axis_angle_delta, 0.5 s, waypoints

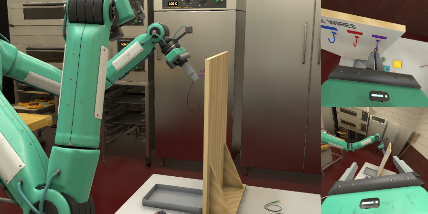R 434 -237 717, 44 89 -14, 84 -34 42, 110. L 788 123 531, 53 -40 -74, -61 -79 -1, 4. Camera 226 -1181 725, 31 93 -21, 95 -31 -1

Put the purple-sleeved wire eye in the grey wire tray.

right position: 0.0 0.1 0.0; rotation: -0.70 -0.36 0.62 0.1
left position: -0.4 0.3 1.2; rotation: 0.62 0.79 0.03 18.8; gripper: 0.5
